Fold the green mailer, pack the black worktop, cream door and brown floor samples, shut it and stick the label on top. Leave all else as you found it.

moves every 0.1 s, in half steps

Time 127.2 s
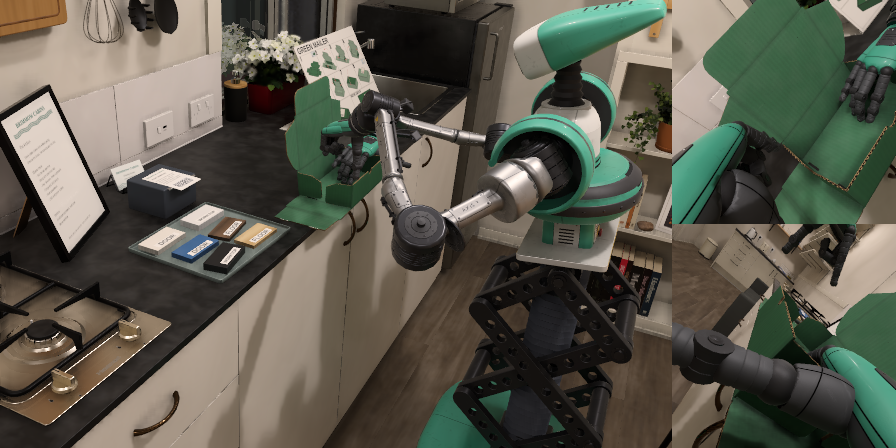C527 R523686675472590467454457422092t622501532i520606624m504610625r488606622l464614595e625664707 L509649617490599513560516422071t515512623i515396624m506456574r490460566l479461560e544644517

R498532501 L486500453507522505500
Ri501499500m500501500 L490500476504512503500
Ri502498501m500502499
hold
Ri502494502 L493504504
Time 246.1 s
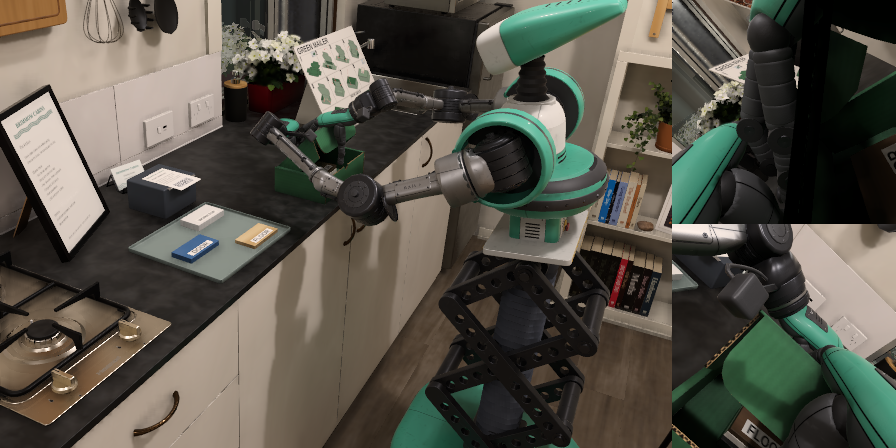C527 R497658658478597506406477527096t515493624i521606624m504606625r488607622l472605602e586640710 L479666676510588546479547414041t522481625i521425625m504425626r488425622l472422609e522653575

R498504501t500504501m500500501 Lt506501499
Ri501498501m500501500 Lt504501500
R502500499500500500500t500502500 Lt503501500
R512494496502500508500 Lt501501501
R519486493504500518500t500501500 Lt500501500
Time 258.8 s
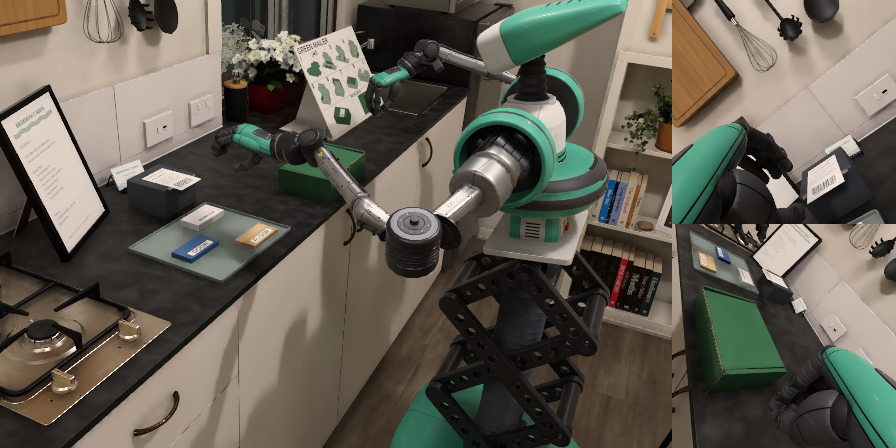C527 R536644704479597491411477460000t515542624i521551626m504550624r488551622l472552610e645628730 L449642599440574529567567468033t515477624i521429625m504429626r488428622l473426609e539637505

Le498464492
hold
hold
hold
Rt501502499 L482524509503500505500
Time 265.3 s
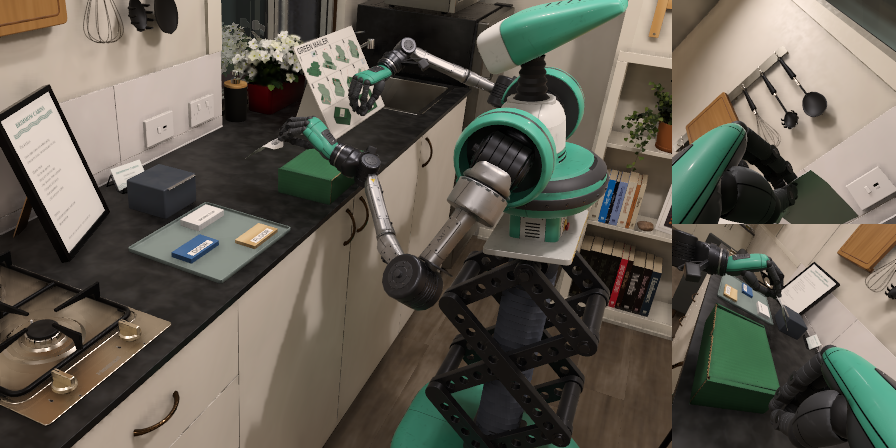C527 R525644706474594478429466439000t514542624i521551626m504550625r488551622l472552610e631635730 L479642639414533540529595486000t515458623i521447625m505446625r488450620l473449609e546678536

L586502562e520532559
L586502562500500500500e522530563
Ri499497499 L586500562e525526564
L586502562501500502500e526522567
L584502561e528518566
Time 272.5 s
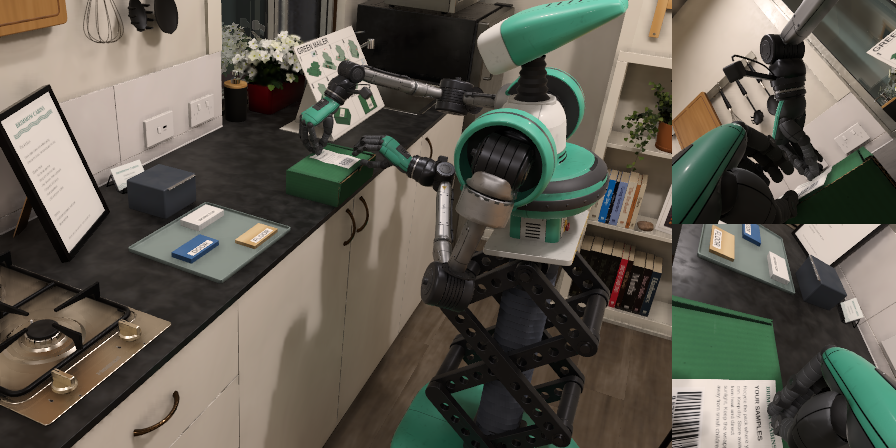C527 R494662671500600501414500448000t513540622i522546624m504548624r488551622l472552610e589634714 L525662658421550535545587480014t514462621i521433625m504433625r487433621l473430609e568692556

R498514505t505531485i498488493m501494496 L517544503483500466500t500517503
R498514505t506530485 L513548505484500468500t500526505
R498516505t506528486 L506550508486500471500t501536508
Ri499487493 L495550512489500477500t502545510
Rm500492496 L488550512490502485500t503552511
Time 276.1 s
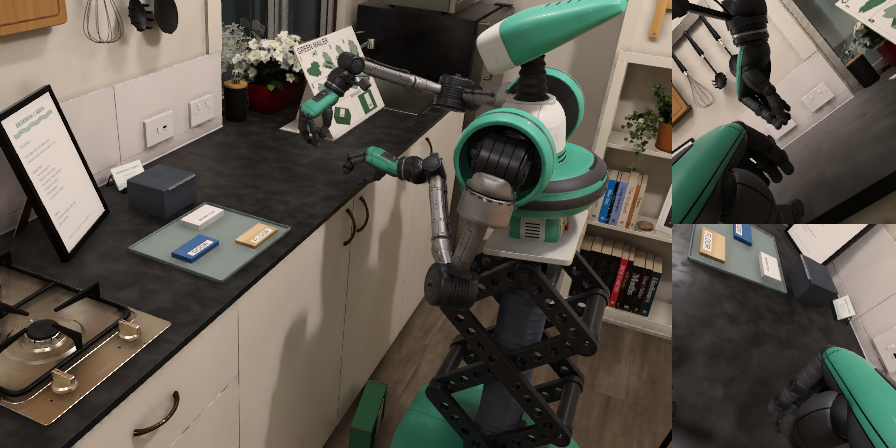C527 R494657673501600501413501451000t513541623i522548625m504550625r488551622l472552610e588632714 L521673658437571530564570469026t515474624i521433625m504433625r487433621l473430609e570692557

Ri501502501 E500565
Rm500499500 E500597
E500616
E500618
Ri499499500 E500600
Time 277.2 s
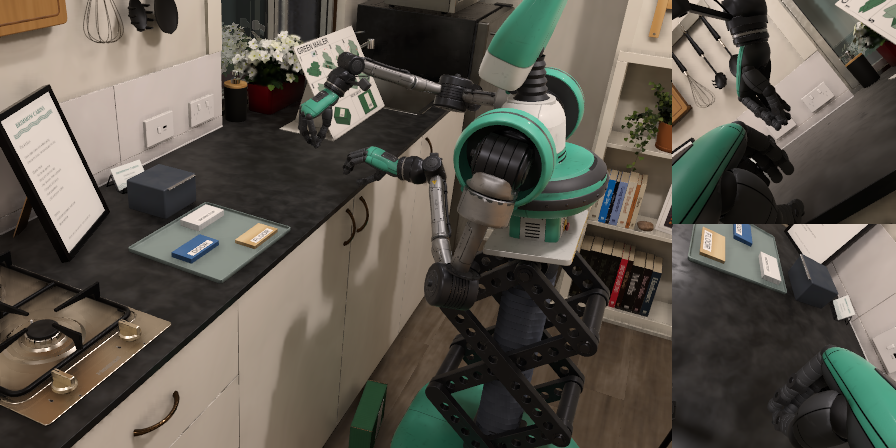C527 R494657673501600501413501451000t513542623i522550626m504550626r488551622l472552610e588632714 L521673658437571530564570469026t515474624i521433625m504433625r487433621l473430609e570692557

hold
hold
B494499506
B482496519
Rt501502499 B467492534
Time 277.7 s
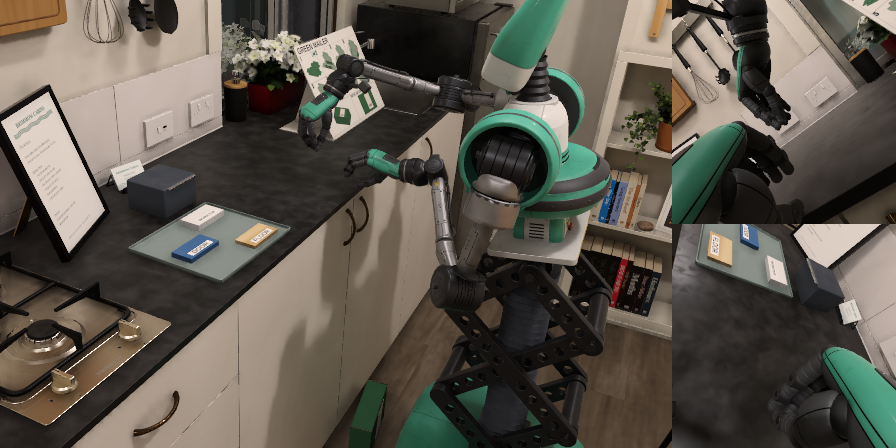C527 R494658670502600500414502449000t513542623i523550625m504550626r488551622l472552610e589632712 L522674655436572529565570470026t515474624i521433625m504433625r487433621l473430609e575692555

B454489546
Rt501502500i499498500 B446487554
B443486558
B445486557
B451488551
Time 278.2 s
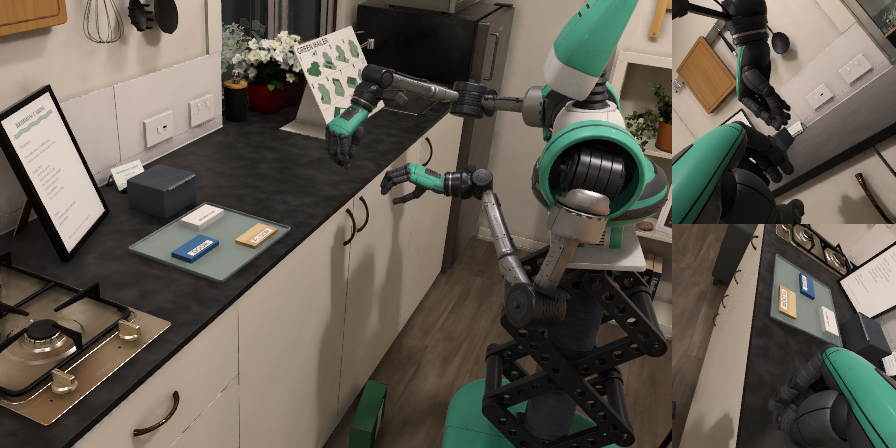C527 R514657637501600501426501432000t513542623i522550626m504550626r488551622l472552610e596632699 L545673628431571515569570485026t515474624i521433625m504433625r487433621l473430609e612692543

B461491540
B475495525
hold
hold
hold
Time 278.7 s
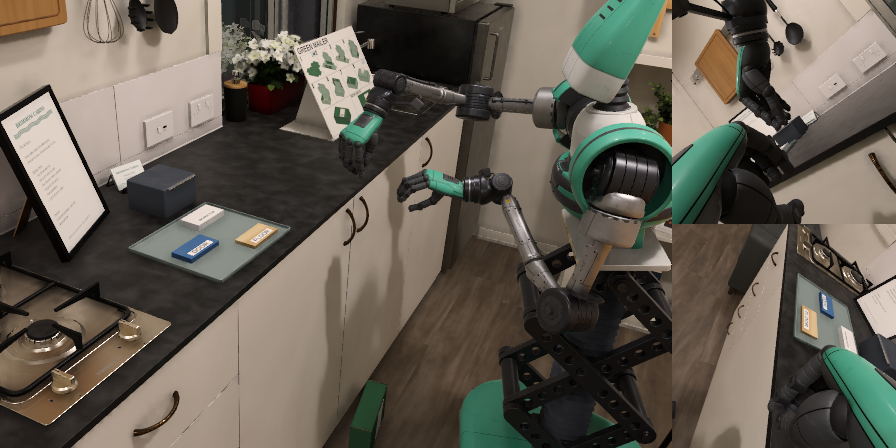C527 R520657628501600501431501428000t513542623i522550626m504550626r488551622l472552610e599632694 L551673622431571511570570489026t515474624i521433625m504433625r487433621l473430609e628692539

hold
Ri499497499
hold
hold
hold
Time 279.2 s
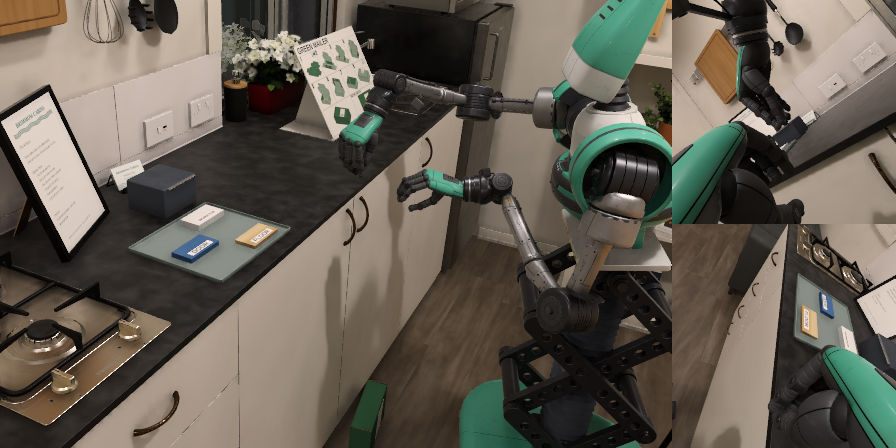C527 R521657628501600501430501428000t513542624i522550626m504550626r488551622l472552610e599632694 L552673622431571511570570489026t515474624i521433625m504433625r487433621l473430609e628692539

R513514518500510500500t501500500i500499500m500500499r499501500l500502500 L483492470499500496500t500504500i500496500m500495500r500495500l500496500
R531526537500522500500t500486503i502514503m499515503r498515503l497512502 L467484439499500492500t500510500i500490500m500490500r500490500l500490500
R543536552500532500500t500464503i501536503m499535503r499536503l497534500 L454478417498500490500t500515500i500485500m500485500r500488500l500486500
R548540557498536500500t501454501i500548500m500543501r498546499l498541496 L448476407498500488500t500517500i500483500m501484500r500486501l500484499e476482439
R549544561500538500500t501463498m501531498r501535497l502534493 L447476401498502486500t500515500i500486500m501485500r500485500l500487498
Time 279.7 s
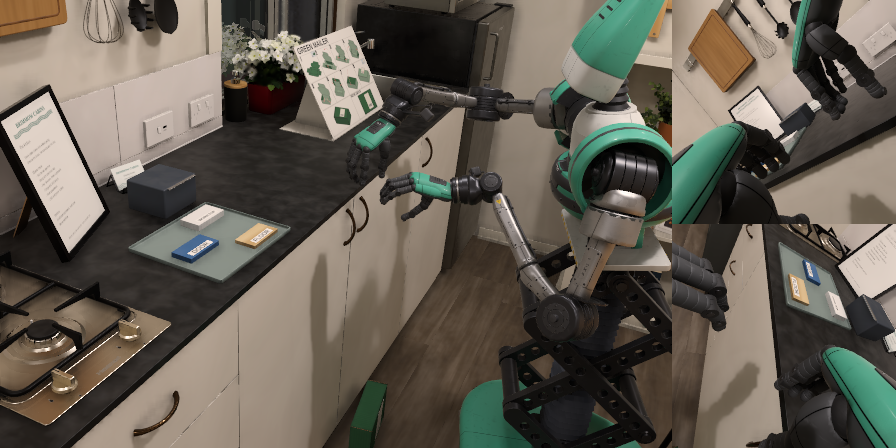C527 R530665639500600500415500447067t514505627i523587629m503588628r486591624l469589609e609635705 L541669604437577510576564488059t515490625i521416625m504416625r487417622l473413609e625690530

R548546559500538500500i498521496l503517494 L451476399498502486500i500491500m500491500
R552552556500536500500t501493498i499509497m501509497r502506498l502507497 L458478395498504486500
R554560556500536498500 L468482392496506487500
R555570550500534498500m500505499 L479486388496510487500e507448397
R554580542501530496500m500502500 L487490387495514485500
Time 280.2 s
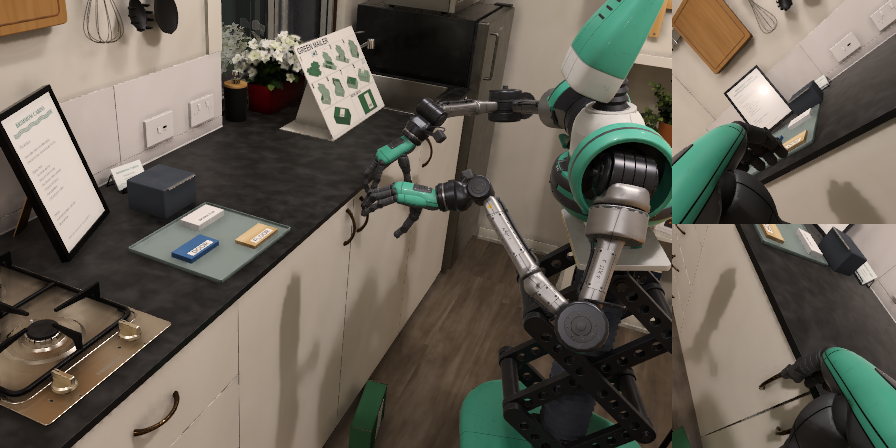C527 R544681654501600500403501476091t515493624i521596627m504601625r488602621l472601604e627639717 L533665575448584512582554480073t515497624i521409625m504410625r487409621l473408608e623680508

R552586532501526496500 L493490386495516485500
R549588526501524496500 L495490387495516485500
R549592524501522496500e536512510 L498492389495516485500
R546592523499522496500 L498492389495516485500
R548592522499522494500 L502492388498512486500
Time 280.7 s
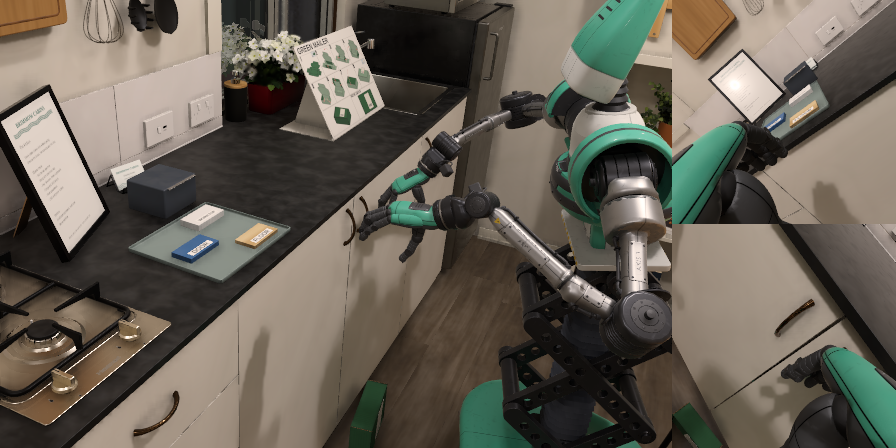C527 R555702660504600500400504495091t515493624i521596627m504601625r488602621l472601604e638643721 L533664549460591514584542467073t515497624i521409625m504410625r487409621l473408608e634662485

R548592522501522494500 L507492387498510488500
R546594523501522496500 L516494388496506490500
R544594519501520496500 L522498387496504490500
R541596513501518496500 L526500388496500490500
R536598510499516496500 L527500392497500492500
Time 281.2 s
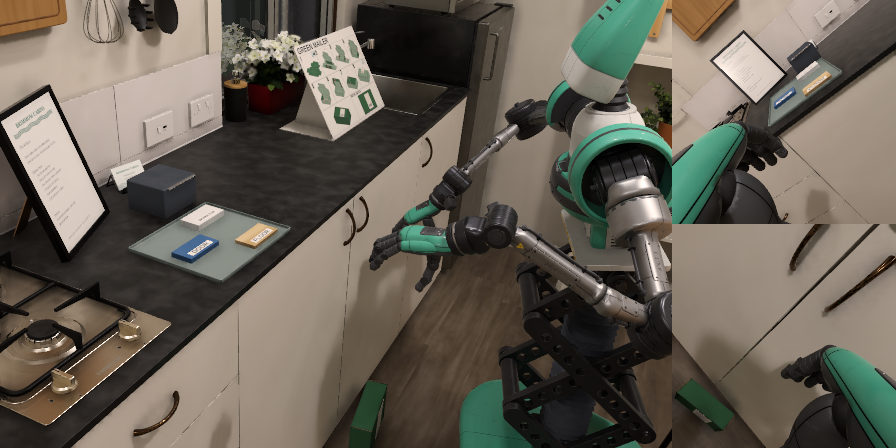C527 R568729665509600498402509516091t515493624i521596627m504601625r488602621l472601604e644650720 L538662517469594514586534461073t515497624i521409625m504410625r487409621l473408608e646661484

R529602505499512496500e499534482 L527502404497500494500
R526604500499510494500 L521502421499500494500
R522602496499508494500 L512502453
R522604496499508494500
R520602497499508496500
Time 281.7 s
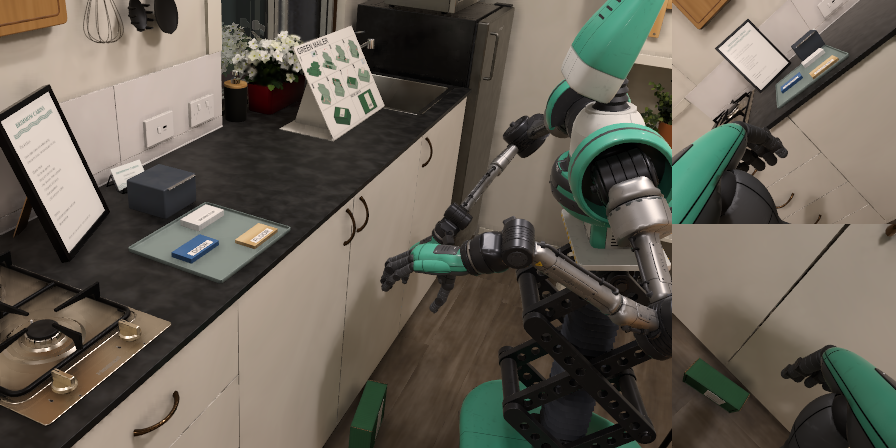C527 R575757665515599496404515524091t515493624i521596627m504601625r488602621l472601604e644661714 L542662503472595513586531460073t515497624i521409625m504410625r487409621l473408608e649662485

R520600497499508496500
R518588497499506496500e492538465
R516572497500504498500e491530471
R508540499
R504516499500502500500
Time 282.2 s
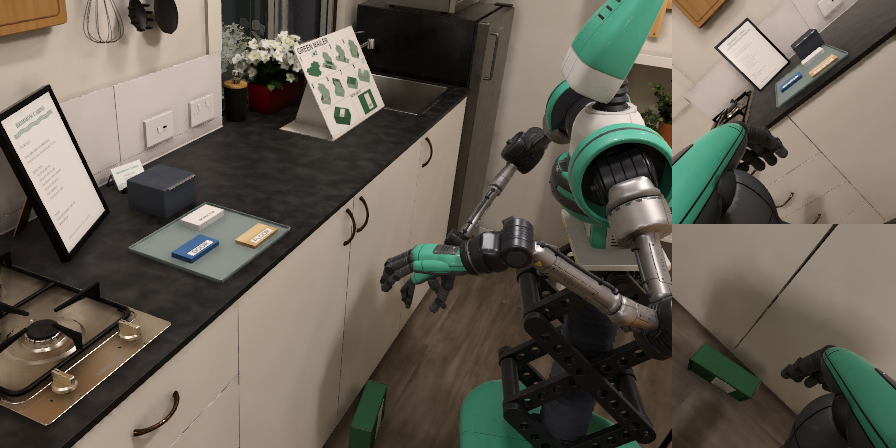C527 R578775664517598495405518527091t515493624i521596627m504601625r488602621l472601604e642670706 L542663504472595513586531461073t515497624i521409625m504410625r487409621l473408608e649662485

hold
hold
hold
R502504500e508510499 L500506500e497512505
R502516500e517528495 L500518500498500498500e493526507
R504530497e519544495 L500530500e489540510
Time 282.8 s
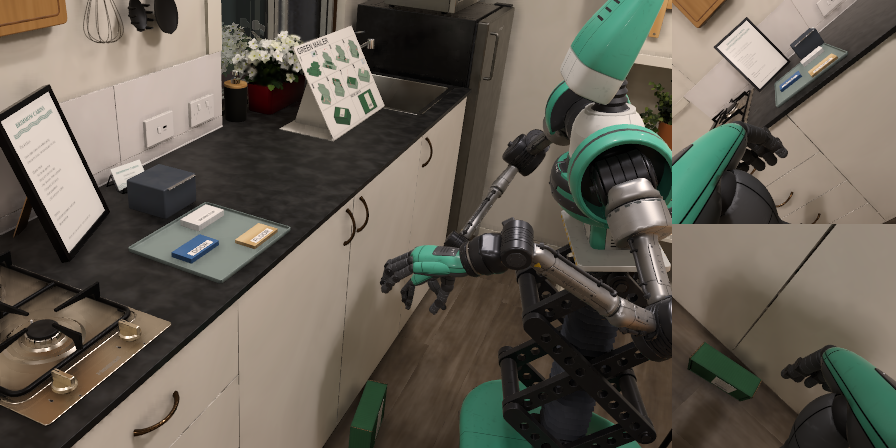C527 R579776664517598495406518528091t515493624i521596627m504601625r488602621l472601604e644672705 L542663504472595513586531460073t515497624i521409625m504410625r487409621l473408608e649664486

R502538500500500498500e518554497 L498538500e489552510
R500546500e518562497 L498546500e490560512
R502554500e517566493 L498554500e492564513
R502556498e515564493 L500556500e494562513
R502548498e510558498 L500550500500500498500e493556509
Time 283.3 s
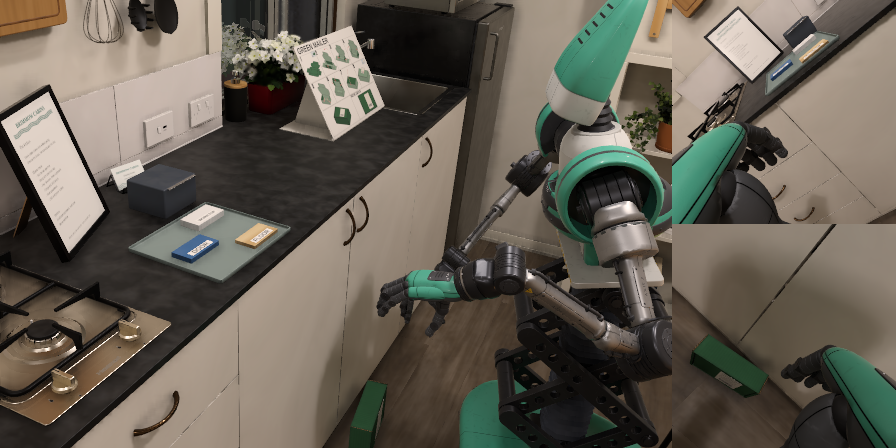C527 R579790664518598495406519528091t515493624i521596627m504601625r488602621l472601604e648688703 L541677504473595512587530460073t515497624i521409625m504410625r487409621l473408608e647680490

R500544500500500500500e508554501 L500544500e491554508
R500542502e508552501 L500540500e491552508
R500542500e508552501 L500540500e493552507
R502542500e506552501 L500542500e493552507
R500540500e507552503 L500542500e493552507
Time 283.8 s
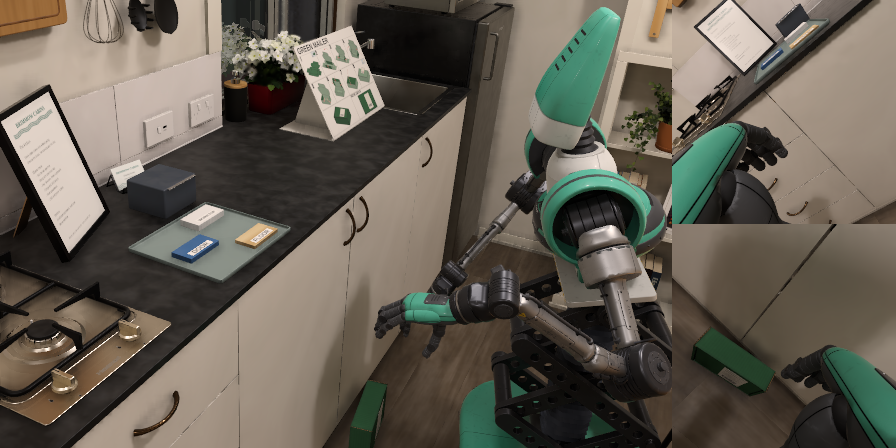C527 R580801664518598495406519528091t515493624i521596627m504601625r488602621l472601604e650702704 L541689504473596512587529460073t515497624i521409625m504410625r487409621l473408608e645693492

R500542500e507552503 L500544500e491554508
R500542500e507552503 L500540500e491554506
R500542500e507552503 L500540500e491554506
R500542500e507552503 L500542500e489554506
R500542500e507554503 L500542500e489556506
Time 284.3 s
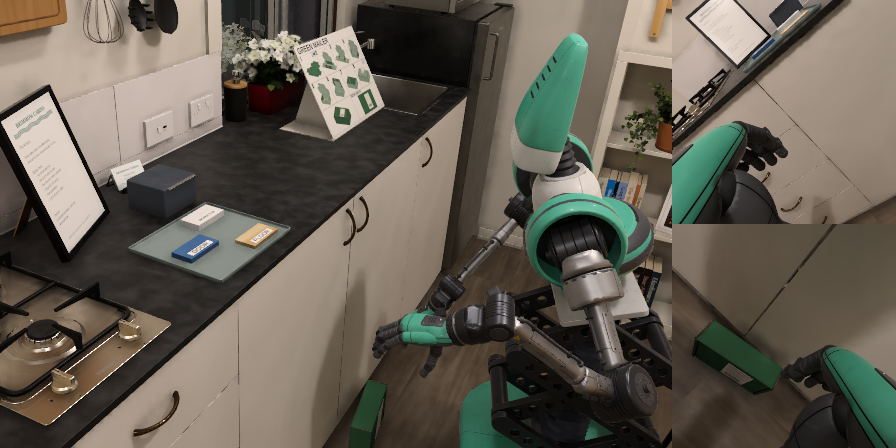C527 R580813664518598495406519528091t515493624i521596627m504601625r488602621l472601604e652716704 L541700504473596512587529460073t515497624i521409625m504410625r487409621l473408608e643708494

R500542500e508554501 L500542500e489556506
R500540500e508552501 L500540500e489556506
R500540500e508552501 L500538500e489554506
R498538500e508552501 L500538500502500500500e487556506
R498540500e512554496 L500540500e487558508
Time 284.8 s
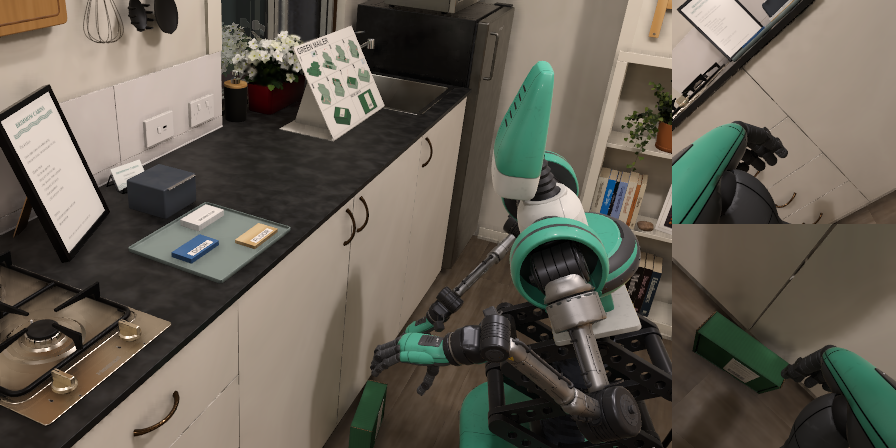C527 R580823664518598495406519528091t515493624i521596627m504601625r488602621l472601604e654730705 L541711504473596512587530460073t515497624i521409625m504410625r487409621l473408608e639722495

R496536501e513552496 L502536500e487556506
R498528500500502502500e514550498 L502526500500500502500e484552503
R496516501e516540497 L502516500e482542499
R496504501e517524491 L502504500e486524500
Re511508490 L502496500
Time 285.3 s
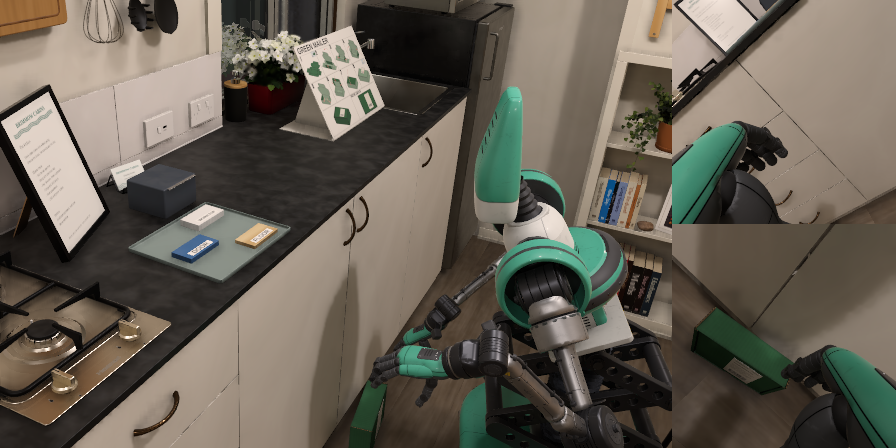C527 R578829665517598495406518528091t515493624i521596627m504601625r488602621l472601604e657741704 L541717503472595513587530461073t515497624i521409625m504410625r487409621l473408608e635734496

hold
R502504500500500500500 L500504500500500500500
hold
hold
B503500500
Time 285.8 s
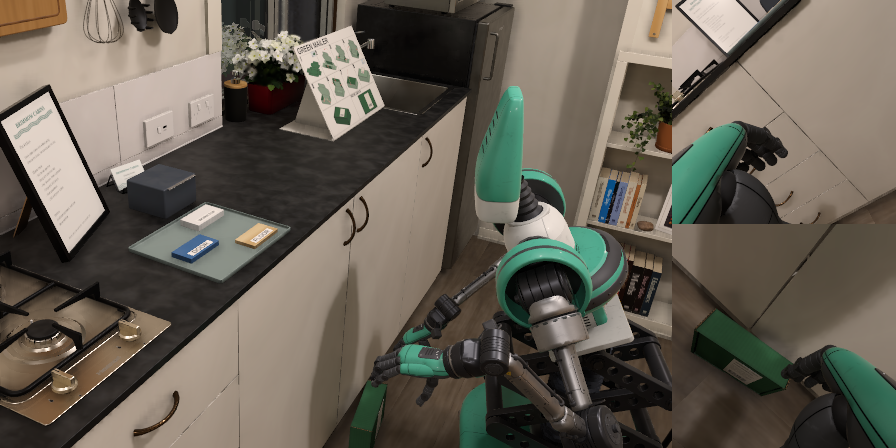C527 R578829664517598495406518528091t515493624i521596627m504601625r488602621l472601604e658741703 L542716503472595513587531461073t515497624i521409625m504410625r487409621l473408608e635734496

B511500500
B522500500
B530500500
B534500500
B535500500
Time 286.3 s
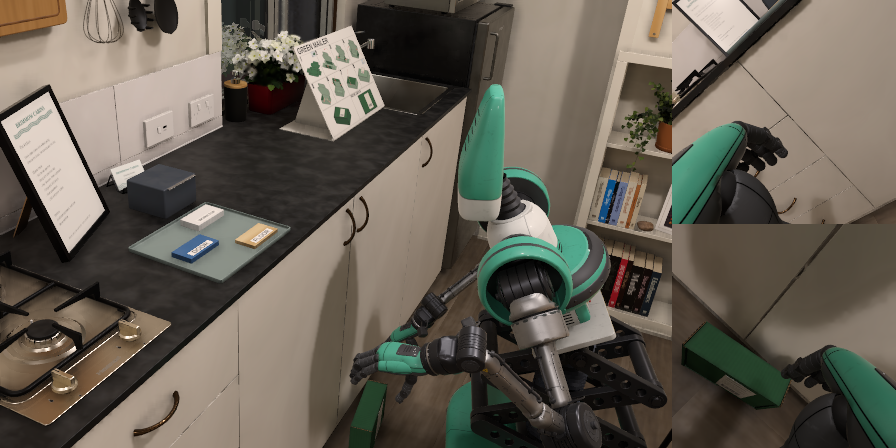C527 R567829666517598495406518528091t515493624i521596627m504601625r488602621l472601604e646741705 L530717505472595513587531461073t515497624i521409625m504410625r487409621l473408608e624734498

L502500500 B534500500
B529500500
B522500500
B512500500
hold
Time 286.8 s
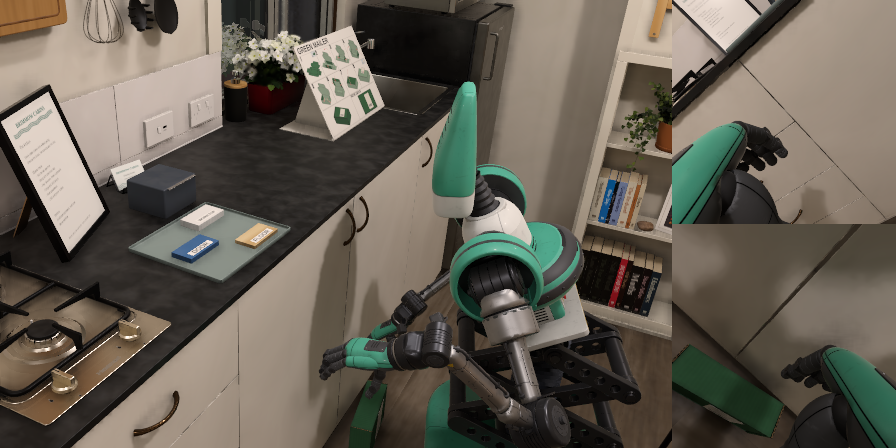C527 R554829668517598495406518528091t515493624i521596627m504601625r488602621l472601604e633741707 L517717507472595513587531461073t515497624i521409625m504410625r487409621l473408608e611734500

hold
hold
hold
R493526493500500502500 L500500500
R484552487501500506500
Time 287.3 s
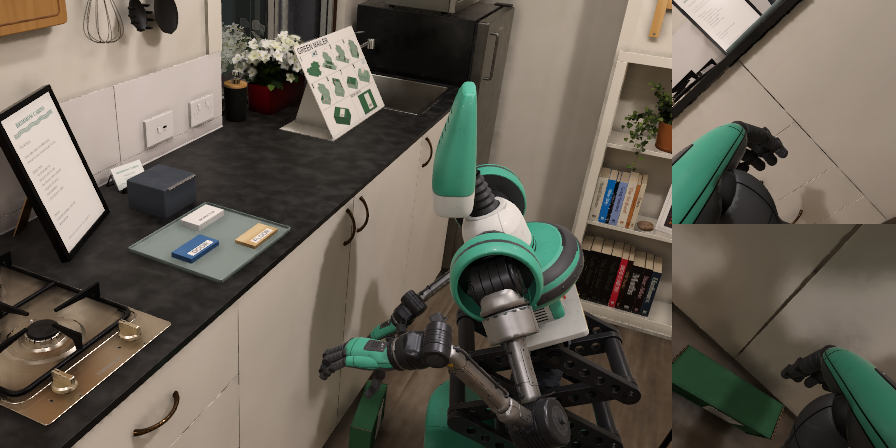C527 R553831668517598495406517528091t515493624i521596627m504601625r488602621l472601604e633742706 L517717507472595513587531461073t515497624i521409625m504410625r487409621l473408608e611734500

R479570483501498508500
R479574483503498508500
R477574484504500510500
R477574482502500510500
R479570483501500508500
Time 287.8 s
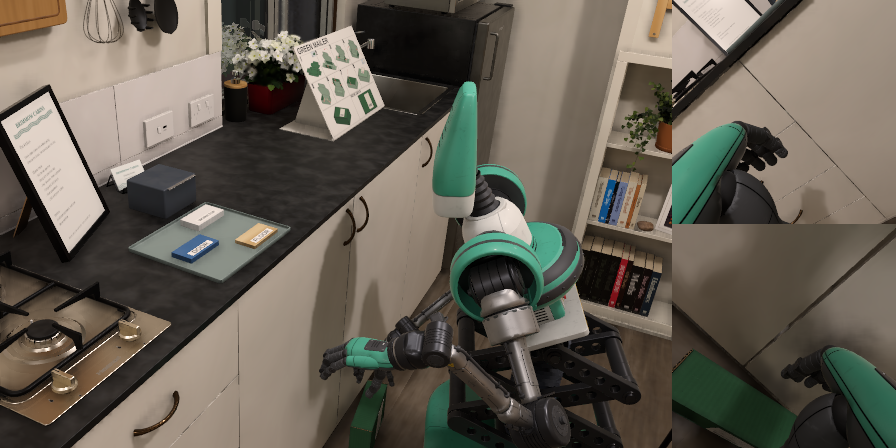C527 R548850664510599497405510528091t515493624i521596627m504601625r488602621l472601604e628752692 L517717507472595513587531461073t515497624i521409625m504410625r487409621l473408608e611734500

R481560485503500508500e470524456
R490536491e482514475
R497512496e494504491
Re500500498
hold
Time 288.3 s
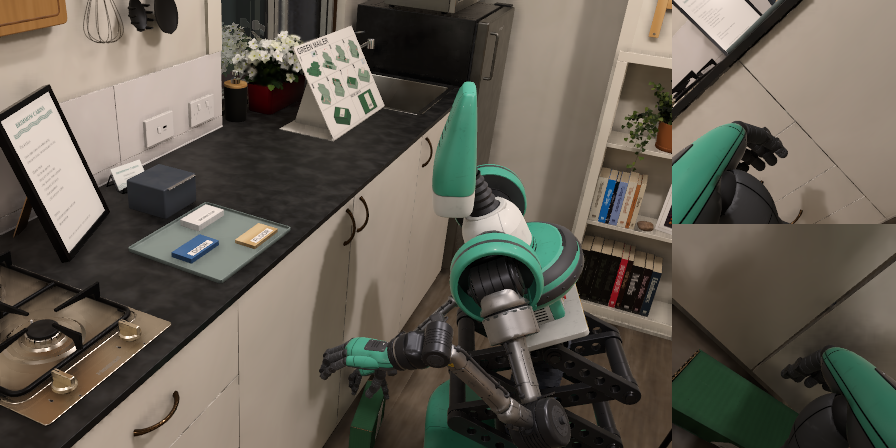C527 R545859662507600498404507528091t515493624i521596627m504601625r488602621l472601604e624755686 L517717507472595513587531461073t515497624i521409625m504410625r487409621l473408608e611734500

R500504500 L500500500
R500522502
R502542502
R502550502
R502548502
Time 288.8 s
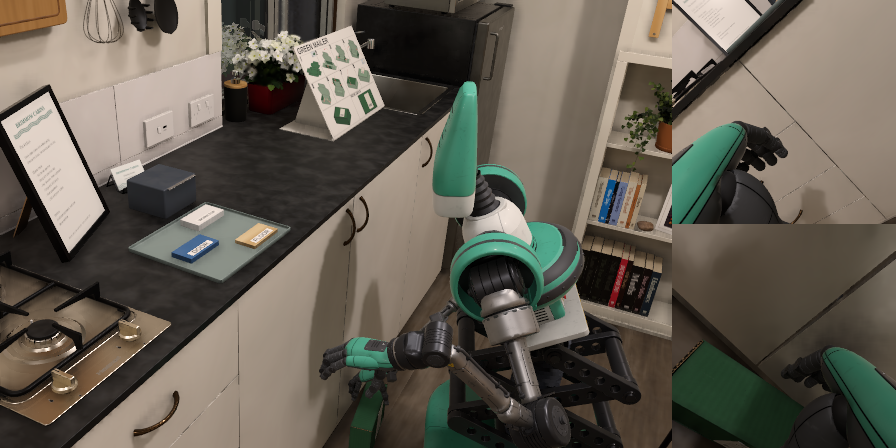C527 R546866662507600498404507528091t515493624i521596627m504601625r488602621l472601604e621757681 L517717507472595513587531461073t515497624i521409625m504410625r487409621l473408608e611734500

R500540502
R502534500
R498530500
R500528500
R498526500500500502500
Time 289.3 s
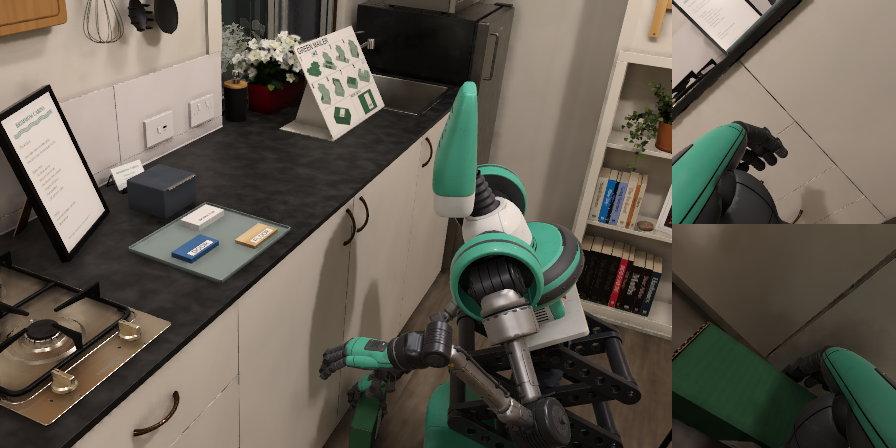C527 R546876663507600498404507528091t515493624i521596627m504601625r488602621l472601604e615759674 L517717507472595513587531461073t515497624i521409625m504410625r487409621l473408608e611734500

R500526500
R500516500
hold
R500500500
hold
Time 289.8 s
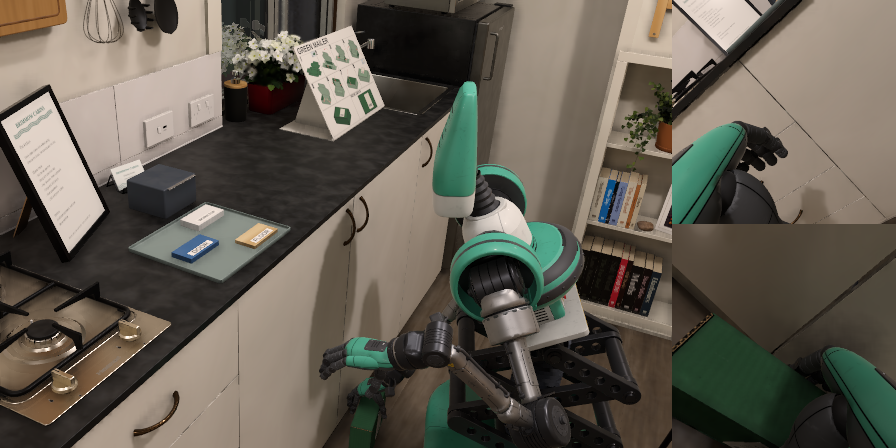C527 R546879663507600498404507528091t515493624i521596627m504601625r488602621l472601604e611760671 L517717507472595513587531461073t515497624i521409625m504410625r487409621l473408608e611734500

hold
Rt500504500m500497500r500496500l500498501
Rt500510500i500499498m500491500r500491500l501493503
Rt500513500i500496498m500488500r500487500l501491504
Rt500512500i500495498m500488500r500487500l501492503
Rt500513500i500492499m500488500r500487500l500492502
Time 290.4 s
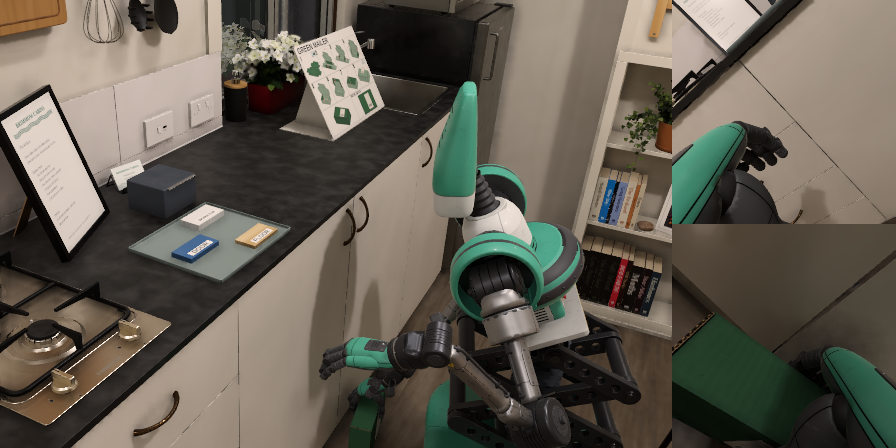C527 R546879662507600498404507528071t515505624i521592625m504590625r488589621l473592608e611760671 L517717507472595513587531461073t515497624i521409625m504410625r487409621l473408608e611734500

Rt500499500i500488500m500488500r500488500l500489501
Rt500499500i500487500m500492500r500500501l500499500
Rt500502500i500496500m500500499r500500501l500501500
Rt499516500i500499500m500501499r500499500l499500500
Rt500527498i500495500m500499499l500498500
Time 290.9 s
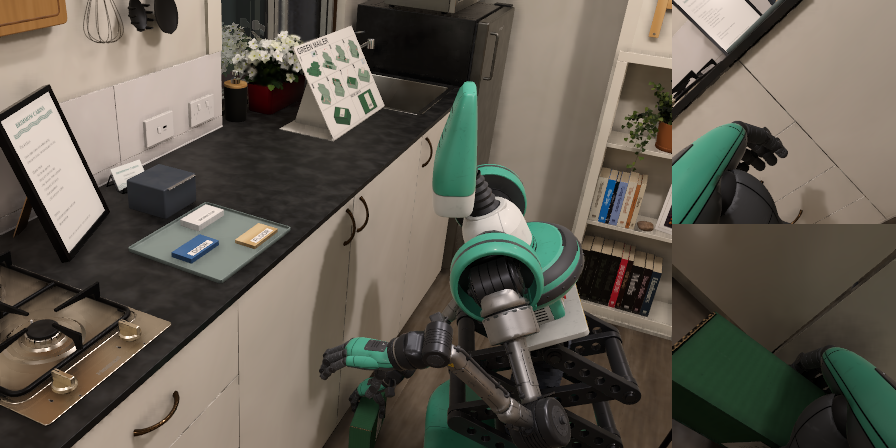C527 R546879663507600498404507528065t515504624i521584625m504584625r487584622l473587609e611760671 L517717507472595513587531461073t515497624i521409625m504410625r487409621l473408608e611734500

Rt501531497i500489500m500494500r500497499
Ri500488499m500492499r500496499l500498500
Ri500485499m500490499
hold
Rl500498500
Rm501491499r501495500
hold
R500498500
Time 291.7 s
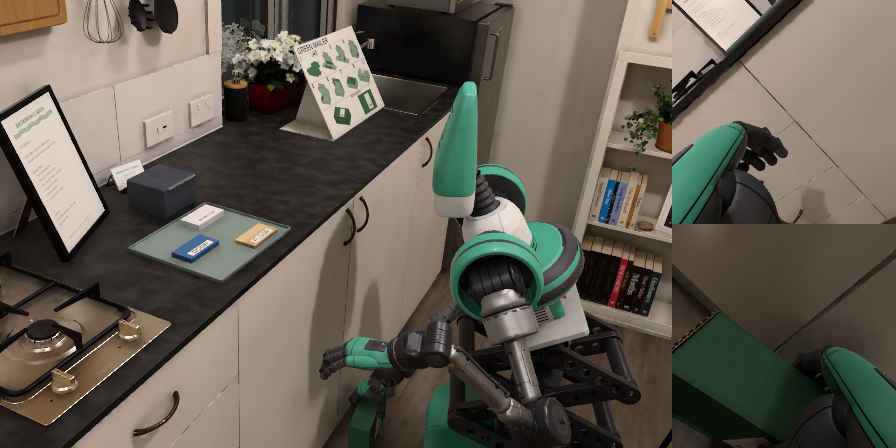C527 R546879663507600498404507528062t516508624i521584625m504584625r488584622l473584609e611760671 L517717507472595513587531461073t515497624i521409625m504410625r487409621l473408608e611734500

R502488500t500528496i499486499l500497501
R504476499
R506466499
R506460497l500499500
R512454496
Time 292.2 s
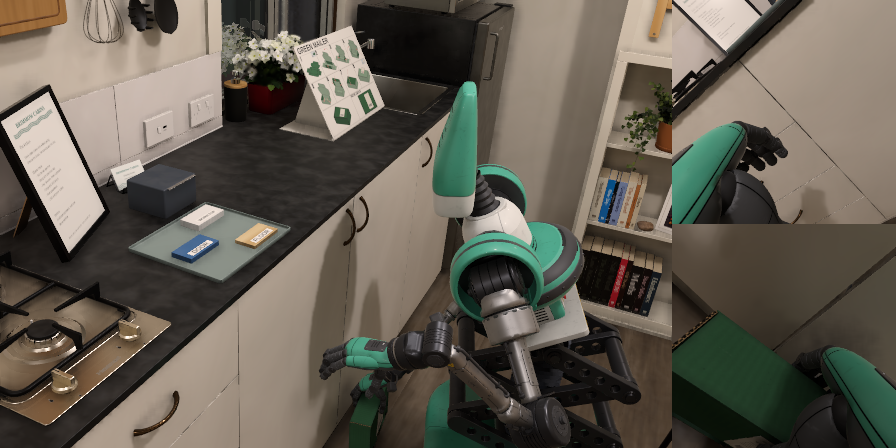C527 R547873662506600498404507528062t516508624i521584625m504584625r488584622l472583609e618759675 L517717507472595513587531461073t515497624i521409625m504410625r487409621l473408608e611734500

R515448495
R517444495498500498500
R515444495e535482541
R515444495e533482537
R515444495t498528496e532480533
